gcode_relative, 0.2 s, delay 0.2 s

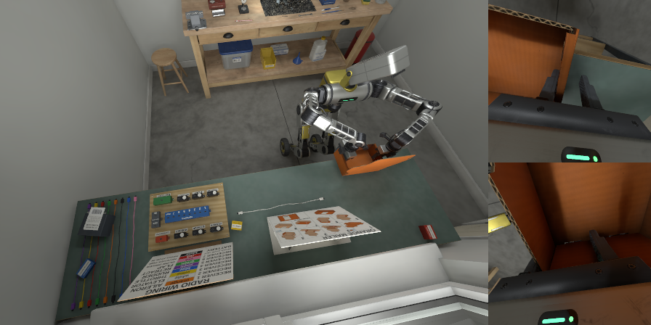R 429 -103 883, -1 -5 -100, 100 6 -1, 69. L 466 129 890, 2 0 -100, 0 100 0, 37. Base. Camera 840 -761 1941, -39 5 -92, 14 99 0

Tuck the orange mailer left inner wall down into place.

T1 G91 G1 X-0.3 Y0.9 Z-0.2 A0.0 B0.0 C0.0 S68.9
T2 G91 G1 X-0.1 Y-0.6 Z0.4 A0.0 B0.0 C0.0 S33.6
